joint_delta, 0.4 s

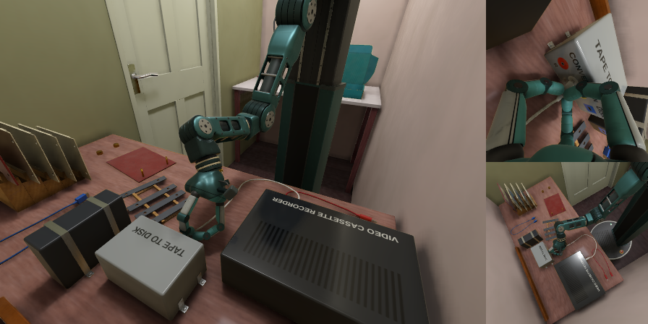R joints -6 26 78 38 -89 38, 640 153 44, 69 23 -68, 60 -71 37, 4, tips 0 -14 137, 3 2 129, -12 7 137. Torso joints 651. Base. Camera 792 462 438, -62 -59 -52, -70 72 1

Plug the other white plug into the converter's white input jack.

R498515480498502501496t500510493i498500500m513492489 B500500500
